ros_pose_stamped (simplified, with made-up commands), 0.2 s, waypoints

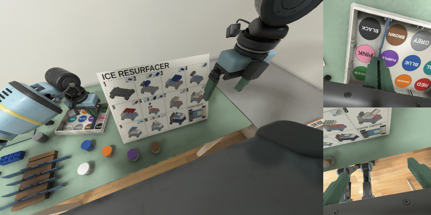R 366 -280 244, 0 0 -100, 0 -100 0, 110. L 583 191 36, 0 1 -100, 28 96 1, 2. Base. Camera 204 -24 477, 57 -20 -80, -33 -95 0
right_pose: {position: {x: 0.3660, y: -0.2796, z: 0.2437}, orientation: {x: -1.000, y: 0.000, z: 0.000, w: 0.000}}
right_gripper: {position: 0.1100}
left_pose: {position: {x: 0.5832, y: 0.1910, z: 0.0361}, orientation: {x: 0.144, y: 0.990, z: 0.003, w: 0.000}}
left_gripper: {position: 0.0023}
base: {forward: 0.0000, left: 0.0000, turn_left: 0.000}

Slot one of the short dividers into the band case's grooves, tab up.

left_pose: {position: {x: 0.5831, y: 0.1908, z: 0.0302}, orientation: {x: 0.144, y: 0.990, z: 0.003, w: 0.001}}
left_gripper: {position: 0.0000}
base: {forward: -0.0001, left: 0.0001, turn_left: 0.000}
